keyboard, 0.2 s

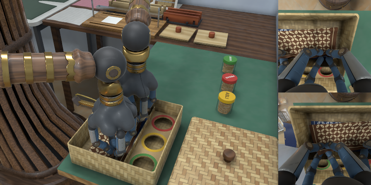R -68 600 533, 0 100 0, 92 -1 39, 8, tips 0 -14 179, 13 0 179, 0 13 179, -14 0 179. L -8 599 682, 0 100 0, -40 0 92, 18, tips 0 19 179, 20 0 179, 0 -18 178, -19 0 179. Base. Camera 648, 0 60 80, 100 0 0

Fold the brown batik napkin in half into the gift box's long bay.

R> d1 r13 w1 z10 thumb 0 -2 -1 index 3 0 -1 middle -1 3 -1 ring -3 0 -1 L> r13 s1 z8 thumb 0 3 0 index 2 0 0 middle 0 -3 0 ring -1 0 0
